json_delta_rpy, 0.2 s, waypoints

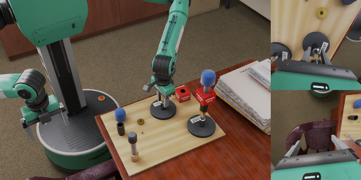R 651 -225 247, 0 0 -100, 0 100 0, 110. L 616 263 67, 0 1 -100, -100 -3 0, 36. Camera 1372 -248 1036, -64 32 -70, 50 86 -6

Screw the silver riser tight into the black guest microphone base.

{"right": {"position": {"x": -0.7, "y": 0.1, "z": 0.3}, "rotation": {"roll": -0.2, "pitch": 0.3, "yaw": 0.0}}, "left": {"position": {"x": -0.1, "y": 0.7, "z": 0.2}, "rotation": {"roll": 0.0, "pitch": 0.0, "yaw": -0.3}, "grip": 0.11}}
